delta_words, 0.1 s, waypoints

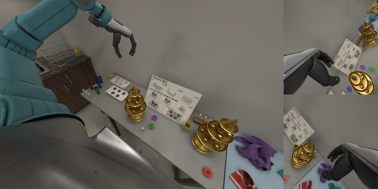R 509 283 43, 0 100 0, 40 0 92, 42, tips 15 18 124, 24 75 125, 7 75 125. L -75 198 441, 0 100 1, -86 1 -51, 42, tips 15 -18 124, 24 -75 125, 7 -76 126. Base. Head 35 47. Camera 775, 0 74 68, 100 0 0

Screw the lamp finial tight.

R right 0 ccw 1 open 1t500500500i500501500m500501500 L left 2 up 16 near 2 ccw 12 open 1t501501500i500500500m500500500 B500501500 E499500
